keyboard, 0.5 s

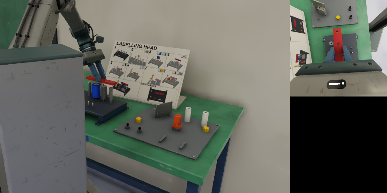R -175 347 1103, 43 87 -25, -50 0 -87, 27. Base. Camera 497, 2 36 93, 100 -5 0

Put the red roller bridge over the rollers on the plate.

> a19 f7 w17 x10
